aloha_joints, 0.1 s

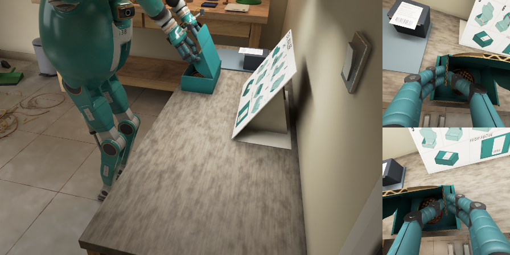R joints 110 53 -108 128 -138 64 35, 480 -89 947, 65 10 -75, -6 -98 -19, 0, tips 0 -8 145, 12 7 146, -12 8 146. L joints 105 55 -102 129 -138 68 31, 476 94 946, 64 -9 -76, 7 -98 18, 0, tips 0 6 145, 12 -9 146, -12 -9 146. Torso joints 476. Base. Camera 721 -1191 1383, -18 80 -57, 97 24 2
[1.832, 0.958, -1.783, 2.251, -2.407, 1.184, 0.549, 0.00, 0.000, 0.006, 0.145, 0.012, -0.009, 0.146, -0.012, -0.009, 0.146, 1.922, 0.927, -1.883, 2.235, -2.413, 1.115, 0.613, 0.00, 0.000, -0.008, 0.145, 0.012, 0.007, 0.146, -0.012, 0.008, 0.146, 0.476, 0.000, 0.000, 0.000]

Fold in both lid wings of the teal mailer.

[1.932, 1.031, -1.850, 2.186, -2.205, 0.967, 0.124, 0.00, 0.000, -0.005, 0.140, 0.012, 0.001, 0.142, -0.012, 0.000, 0.142, 2.036, 0.988, -1.975, 2.165, -2.210, 0.871, 0.187, 0.00, 0.000, 0.004, 0.139, 0.012, -0.003, 0.142, -0.012, -0.002, 0.143, 0.476, 0.000, 0.000, 0.000]
